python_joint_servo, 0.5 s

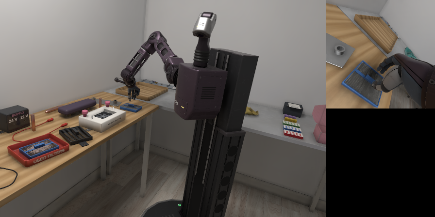R joints 2 119 -51 116 -102 67 -26, 188 -541 71, 0 0 -100, -68 -74 0, 30, tips 13 18 104, 20 61 106, 5 61 105, -8 34 56, -18 33 50. Torso joints 613. Base. Camera 582 846 543, -39 -86 -34, -92 37 11
arm.servo_j([0.032, 2.083, -0.895, 2.027, -1.784, 1.177, -0.452])
arm.gripper.move(0.030)
arm.move_thumb(0.013, 0.018, 0.104)
arm.move_index(0.020, 0.061, 0.106)
arm.move_middle(0.005, 0.061, 0.105)
arm.move_ring(-0.008, 0.034, 0.056)
arm.move_little(-0.018, 0.033, 0.050)
torso.move(0.613)
base.move(0.000, 0.000, 0.000)

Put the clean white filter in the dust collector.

arm.servo_j([-0.014, 1.974, -0.892, 1.982, -1.866, 1.172, -0.385])
arm.gripper.move(0.014)
arm.move_thumb(0.012, 0.026, 0.105)
arm.move_index(0.020, 0.052, 0.106)
arm.move_middle(0.005, 0.053, 0.106)
arm.move_ring(-0.008, 0.034, 0.055)
arm.move_little(-0.017, 0.033, 0.050)
